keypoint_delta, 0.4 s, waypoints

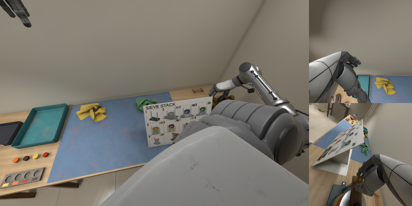R 420 599 508, 1 100 -1, -99 1 15, 21, tips 16 32 134, 25 69 135, 6 69 134, -12 67 132. L -397 112 426, 0 100 0, 69 0 -73, 104, tips 9 10 133, 25 -112 135, 6 -113 135, -11 -113 131. Base. Head -43 52. Camera 782, 0 79 62, 100 0 0

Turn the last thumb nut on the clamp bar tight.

R499499499471500485527500517t501516496i499493498m500496499r500498500 L499500499500500501500500501 B500500501
